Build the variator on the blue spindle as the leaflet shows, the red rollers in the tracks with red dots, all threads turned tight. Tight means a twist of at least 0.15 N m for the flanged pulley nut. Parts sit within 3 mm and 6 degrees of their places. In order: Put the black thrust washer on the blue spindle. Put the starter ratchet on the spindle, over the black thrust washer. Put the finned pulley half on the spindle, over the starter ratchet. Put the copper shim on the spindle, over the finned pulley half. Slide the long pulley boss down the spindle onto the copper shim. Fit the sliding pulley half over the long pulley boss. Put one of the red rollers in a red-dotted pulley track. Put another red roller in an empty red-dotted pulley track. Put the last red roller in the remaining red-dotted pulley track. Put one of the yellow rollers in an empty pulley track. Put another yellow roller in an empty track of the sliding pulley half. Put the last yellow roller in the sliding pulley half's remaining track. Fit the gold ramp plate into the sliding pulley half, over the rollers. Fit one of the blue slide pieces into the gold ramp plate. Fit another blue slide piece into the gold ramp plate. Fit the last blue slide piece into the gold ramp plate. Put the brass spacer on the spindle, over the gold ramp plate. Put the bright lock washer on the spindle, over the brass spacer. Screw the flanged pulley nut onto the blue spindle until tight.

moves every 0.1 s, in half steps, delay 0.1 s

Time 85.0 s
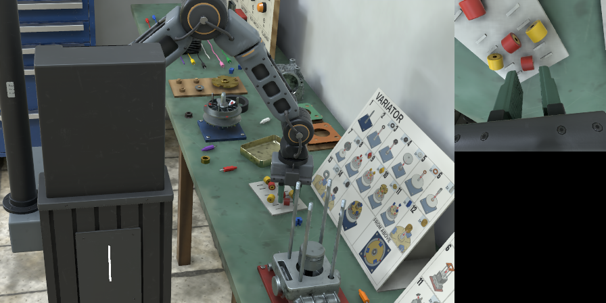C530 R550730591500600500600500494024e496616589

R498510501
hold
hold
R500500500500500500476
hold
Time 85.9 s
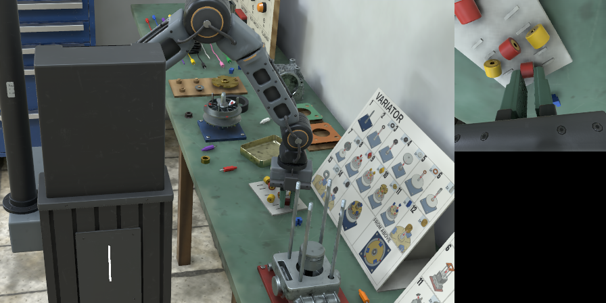C530 R550732591500600500600500494013e497618589

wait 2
R499480503
R496458509500498500500
R489440525500496500500
R483428542500494500500
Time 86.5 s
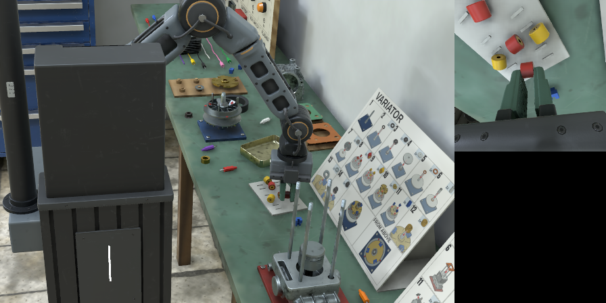C530 R549726592500600500600500495013e495615589

R478418553499494503500
R475414557499494503500
R473418565501492502500
R470426571501490502500
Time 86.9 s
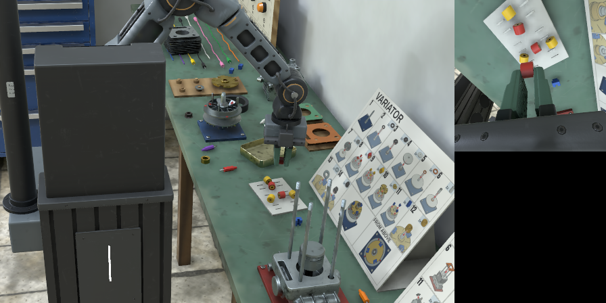C530 R544708604500600500600500500013e483605593

R466438580499490503500
R464452589499490503500
R461468595501490502500
R458480597501492502500
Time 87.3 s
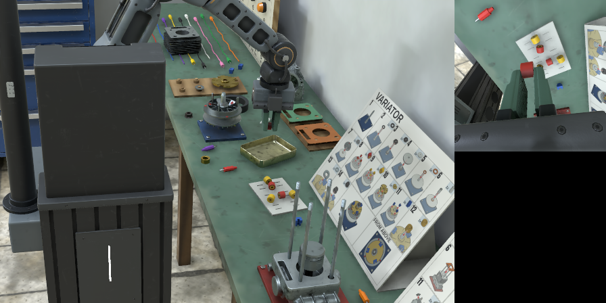C530 R536696622499600499600501508013e472600598

R457492600501492502500
R458500602501490502500
R457508600501490502500
R457516600501490502500
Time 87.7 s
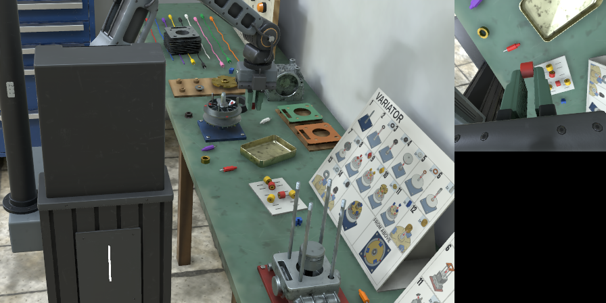C530 R526694644498600499599502515013e468600605

R459522599501490502500
R460526596501488502500
R461530591501488502500
R465530582501490502500
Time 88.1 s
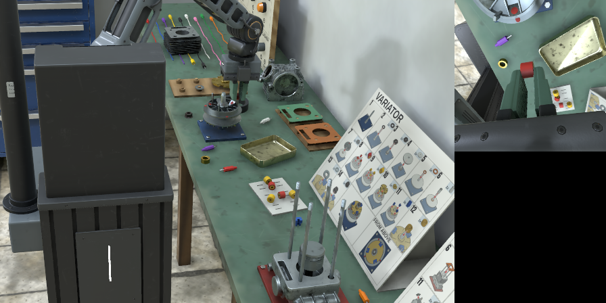C530 R517699665497600499597503523013e468603615

R476526561501492502500
R484520540
R492512521502498499500
hold
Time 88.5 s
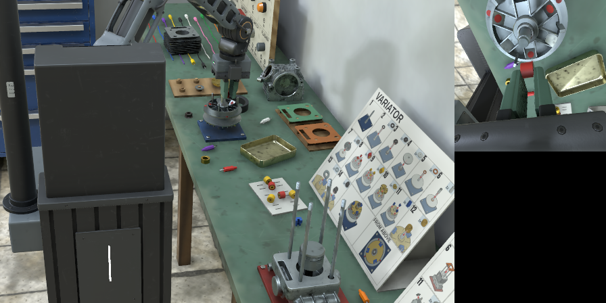C530 R512704677496600499596504528013e469608623

hold
hold
hold
R502510499
R502522499
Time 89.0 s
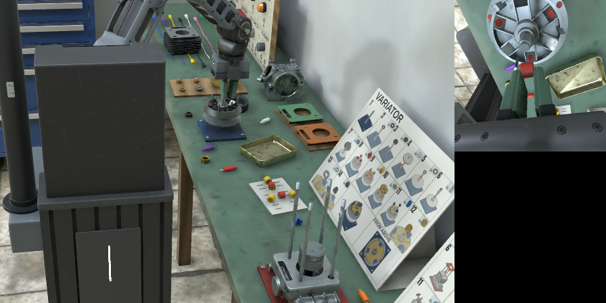C530 R512704677497600499596503528013e469608624

R502526499
R500522500
R499518498
R500518500
